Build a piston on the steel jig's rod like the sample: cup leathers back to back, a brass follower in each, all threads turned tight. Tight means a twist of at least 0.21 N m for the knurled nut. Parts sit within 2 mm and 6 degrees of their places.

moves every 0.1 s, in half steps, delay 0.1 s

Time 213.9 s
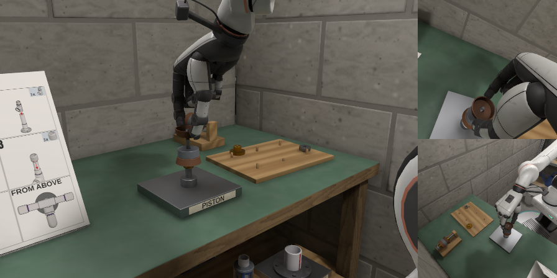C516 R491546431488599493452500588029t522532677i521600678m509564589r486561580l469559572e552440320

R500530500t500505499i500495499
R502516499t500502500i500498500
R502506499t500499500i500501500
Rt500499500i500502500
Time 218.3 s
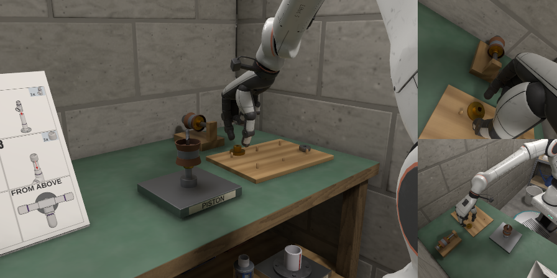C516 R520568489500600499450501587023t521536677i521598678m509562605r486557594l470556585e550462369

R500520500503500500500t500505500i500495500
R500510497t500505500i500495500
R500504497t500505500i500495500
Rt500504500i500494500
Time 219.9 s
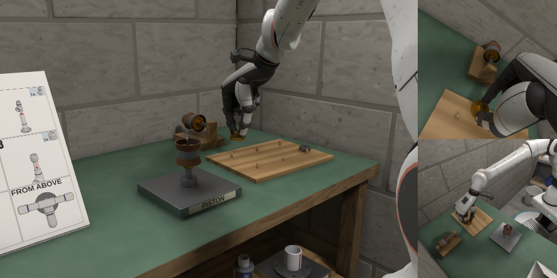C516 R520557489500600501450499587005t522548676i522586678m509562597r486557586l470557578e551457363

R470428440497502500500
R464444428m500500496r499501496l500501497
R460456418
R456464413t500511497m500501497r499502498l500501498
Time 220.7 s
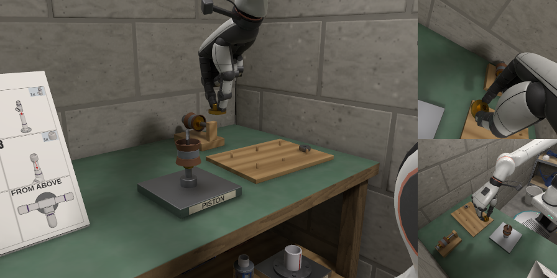C516 R503536457500600501452499588006t522548676i522586678m510564590r486560580l469559573e550442332

R457480411
R456482413
R460488423
R468496434
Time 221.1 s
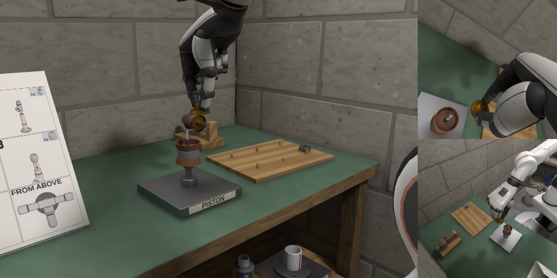C516 R494532439500600501452499588006t522548676i522586678m510564589r486560580l469560572e552440318

R479512456
R489524478
R497520492
R500508497
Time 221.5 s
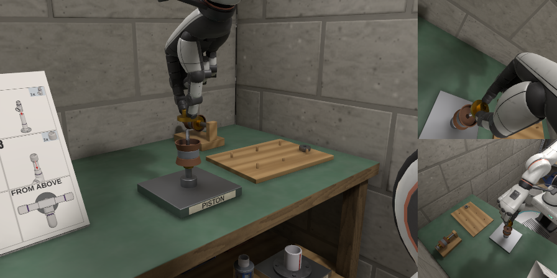C516 R490536431500600500452500588006t522548676i522586678m510564589r486560580l469560572e553440315

hold
hold
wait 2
R503496500
hold
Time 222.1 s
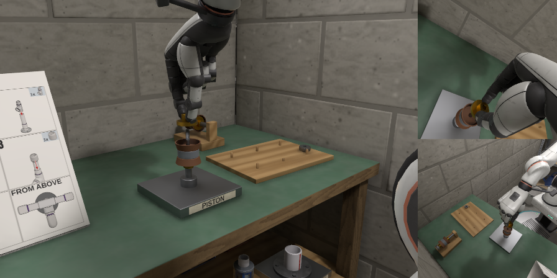C516 R490536431500600500452500588006t522548676i522586678m510564589r486560580l469560572e553440315

hold
R502500499500502500500
hold
R502498499
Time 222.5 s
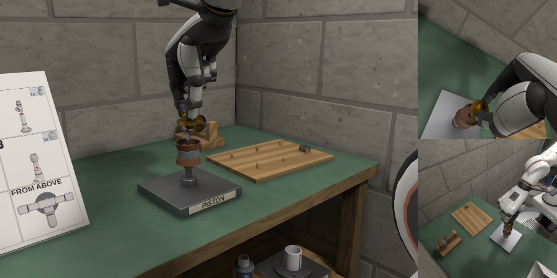C516 R490536431500600500453501588006t522548676i522586678m510564589r486560580l469560572e553440315

R502498499
R502502499503500500500
R502504499504500502500
R503504498504500502500
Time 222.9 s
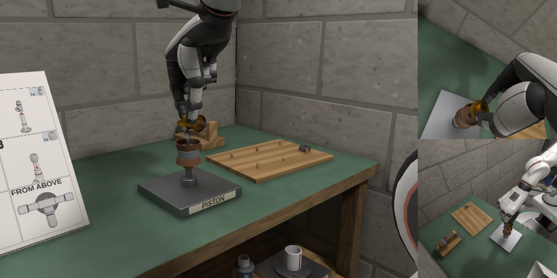C516 R490537431500600501453499588006t522548676i522586678m510564589r486560580l469560572e553440315

R504506499
R502508499
R500510500
R502510499
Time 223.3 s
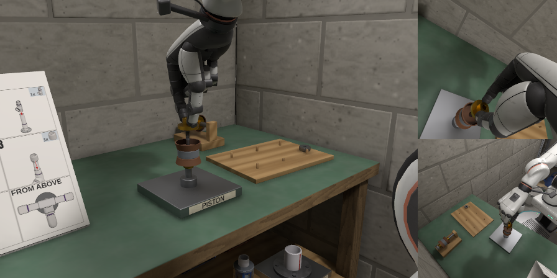C516 R490539431499600502453498588006t522548676i522586678m510564589r486560580l469560572e553440315

R502510499
R502508499
R502508499
R502508499
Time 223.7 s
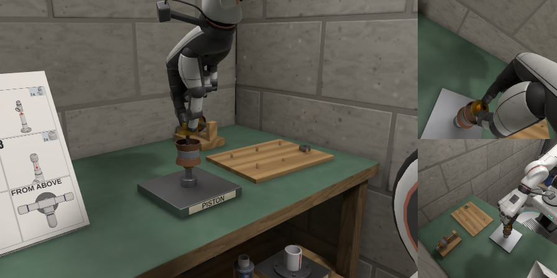C516 R490541431499600502453498588006t522548676i522586678m510564589r486560580l469560572e553440316

R502510499
R502510499
R502510499
R503508500
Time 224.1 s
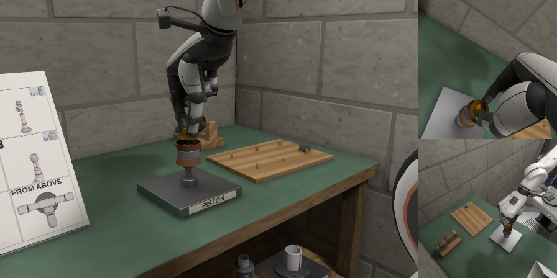C516 R490544431499600502452498588006t522548676i522586678m510564589r486560580l469560572e552440317

R503510500
R502510499
R502494499
hold
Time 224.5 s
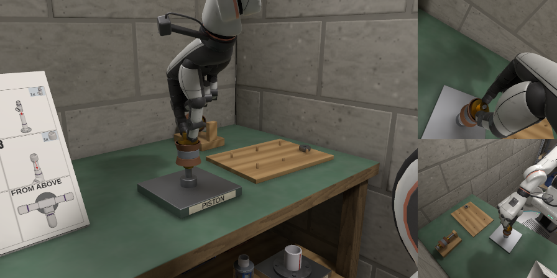C516 R490545431499600502453498588006t522548676i522586678m510564589r486560580l469560572e552440317

hold
Rt498511497i502486495r499501499
hold
hold
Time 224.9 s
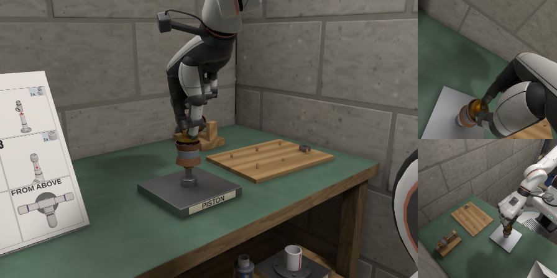C516 R490545431499600502453498588007t522547676i522586678m510564589r485561579l469560572e552440317

Rt499506499i501492498
Rt500501500i500499500
Rt501499500i500501500r501500500
Rt501499500i500502500
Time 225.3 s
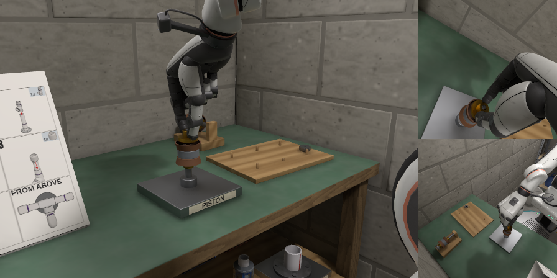C516 R491545431499600502453498588008t522546677i522587678m510564589r485561579l469560572e552440317

Rt500498500i499502500
Rt499493500i499507500m500497504r500498505l501497503
Rt499488500i499511500m500499505l500498504
Ri500510500m499499511r500496506l501497508
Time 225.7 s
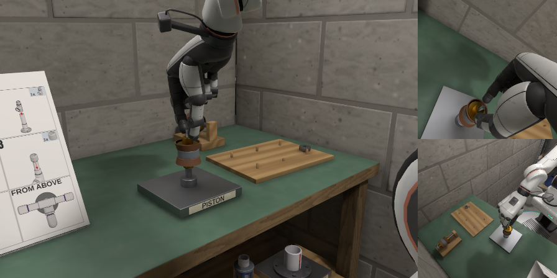C516 R491544431499600502453498588017t521540677i521594678m510562592r486559583l469557575e552440317

Rm499501507r500499508l500499505
Rm500500504
Rm500500503r499501505l501500502
Rm500500503r499500503l501500502
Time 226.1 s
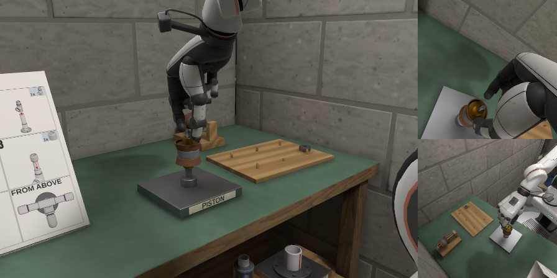C516 R491544431499600502453498588026t521534677i522600678m509562600r486557591l469556580e552440317

R500498500m500500503r500500503l501500502
R500496500m500500503l500500503
R502494499m500500503r500500501
R502492499l500499502
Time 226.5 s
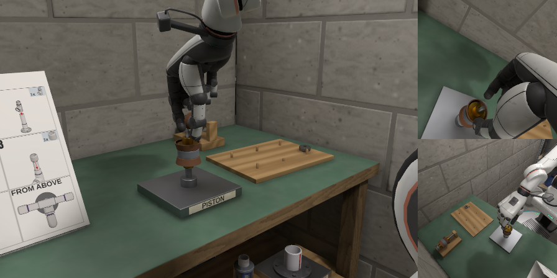C516 R490544431499600502453498588026t521534677i522600678m509562604r486557594l469556584e552440317

R502494499m500500502
hold
Rl501500500
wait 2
R502472499
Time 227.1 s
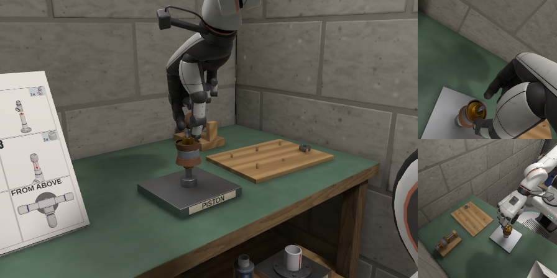C516 R490543431499600502453498588026t521534677i522600678m509562605r486557594l470555585e552440317

R507448503
R531448523
R555466544500498500500
R574484560t500499500
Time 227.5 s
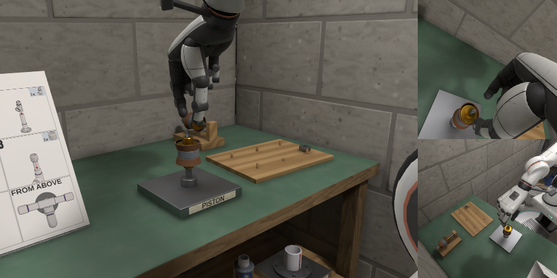C516 R493535433499600502453497588026t521534677i522600678m509562605r486557594l470555585e554440315

R583496566500496500500
R584506568500494500500
R583510566500490500500
R582512564502488499500
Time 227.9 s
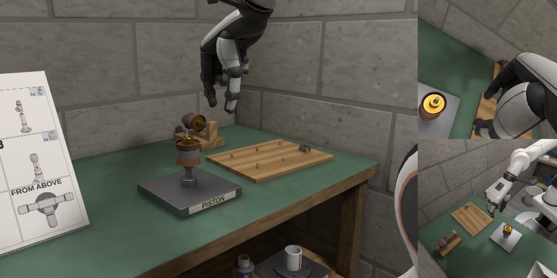C516 R512534448499600501449498586027t521533677i522600678m509562605r486557594l470555585e553441326

R582512564502490499500
R583512566500490497500
R582514564500490497500
R582516564500490500500
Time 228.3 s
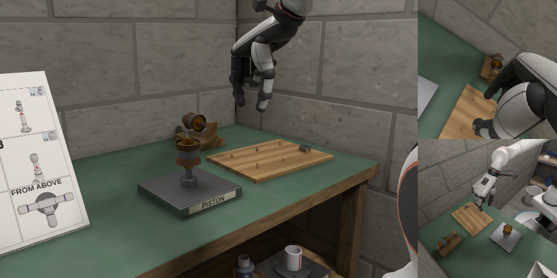C516 R529537463500600501441499581027t521533677i522600678m509562605r486557594l470555585e556445341

R581518563500490500500
R581520563502490499500
R581522563502490499500
R580526561502488499500
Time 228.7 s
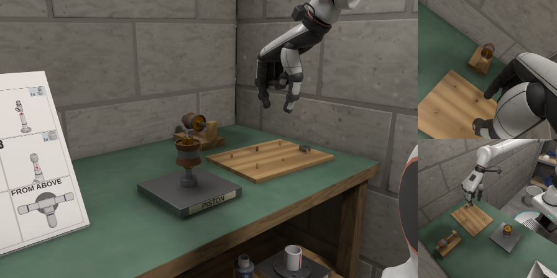C516 R547542477500600500435500576027t521533677i522600678m509562605r486557594l470555585e562454358

R577532561502490499500
R572542557502492499500
R563552548500494500500
R540562528
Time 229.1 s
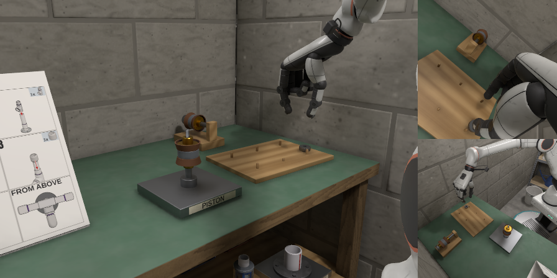C516 R563550490500600500429500571027t521533677i522600678m509562605r486557594l470555585e570467373

R516568513
R501560502
R499546498
R498524497
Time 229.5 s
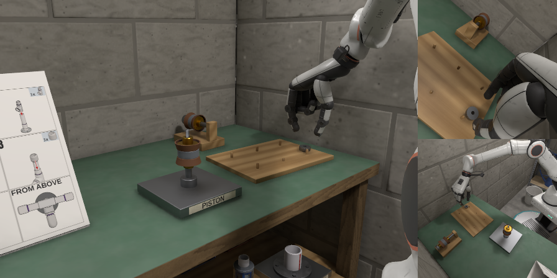C516 R567564493499600499429500570027t521533677i522600678m509562605r486557594l470555585e572472377

R499506498
hold
hold
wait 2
R498496497
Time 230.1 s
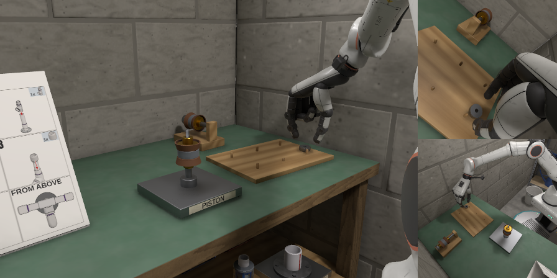C516 R567566493500600500429500570027t521533677i522600678m509562605r486557594l470555585e572472377

hold
hold
hold
R498514497502500499500
R498528497t501503500i500496500
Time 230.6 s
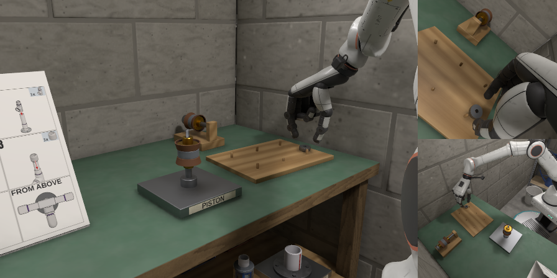C516 R567566493500600500429500570027t521533677i522600678m509562605r486557594l470555585e572472377

R498534497t501505500i500494500
R499526496t500505500
R499516496t500504500i500494500
Rt500504500i500494500
